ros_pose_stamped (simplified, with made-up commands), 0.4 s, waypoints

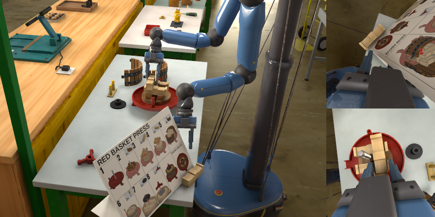R 502 31 926, -1 55 -83, 100 1 0, 46. L 286 510 865, -8 54 -84, 99 14 0, 45. Base. Camera 225 1673 1761, 11 -84 -53, -99 -15 3
right_pose: {position: {x: 0.5020, y: 0.0310, z: 0.9259}, orientation: {x: -0.674, y: -0.681, z: -0.202, w: 0.205}}
right_gripper: {position: 0.0455}
left_pose: {position: {x: 0.2859, y: 0.5104, z: 0.8647}, orientation: {x: -0.627, y: -0.725, z: -0.187, w: 0.214}}
left_gripper: {position: 0.0451}
base: {forward: 0.0000, left: 0.0000, turn_left: 0.000}

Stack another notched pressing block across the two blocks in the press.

right_pose: {position: {x: 0.5020, y: 0.0286, z: 0.9361}, orientation: {x: -0.674, y: -0.680, z: -0.203, w: 0.206}}
left_pose: {position: {x: 0.2851, y: 0.5059, z: 0.8669}, orientation: {x: -0.627, y: -0.725, z: -0.186, w: 0.214}}
base: {forward: 0.0000, left: -0.0001, turn_left: 0.000}
